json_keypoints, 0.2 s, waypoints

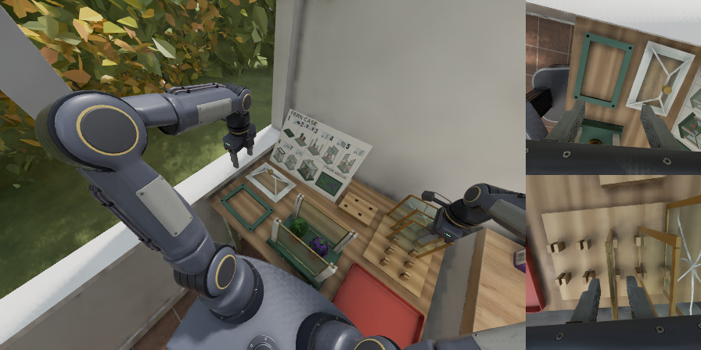R 501 -343 146, -2 1 -100, 97 -25 -2, 32. L 402 318 285, 0 0 -100, 99 -12 0, 68. Base. Camera 40 36 740, 56 31 -77, 48 -88 0
{"right": {"points": [503.2, -344.0, 265.7, 476.3, -336.8, 146.2, 526.4, -349.6, 145.3]}, "left": {"points": [402.1, 317.7, 405.2, 446.4, 312.3, 285.3, 358.6, 322.7, 285.0]}, "base": [0.0, 0.0, 0.000]}

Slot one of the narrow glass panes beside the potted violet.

{"right": {"points": [503.4, -344.2, 264.3, 492.0, -340.9, 144.5, 511.4, -345.9, 144.2]}, "left": {"points": [401.9, 317.6, 405.2, 446.3, 312.3, 285.4, 358.5, 322.7, 285.0]}, "base": [0.0, 0.1, 0.001]}
